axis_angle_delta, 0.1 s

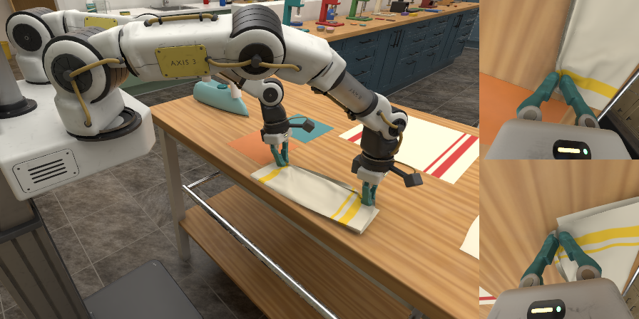R 497 -512 894, 0 -7 -100, -99 -10 0, 2. L 463 -275 895, 5 -27 -96, -98 -21 1, 2. Camera -76 -713 1344, 55 63 -54, 75 -66 0

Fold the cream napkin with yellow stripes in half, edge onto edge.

right position: 0.2 0.0 -0.2; rotation: -0.89 -0.13 -0.43 0.6; gripper: 0.3
left position: 0.3 0.0 -0.3; rotation: -0.94 -0.35 0.00 1.2; gripper: 0.0
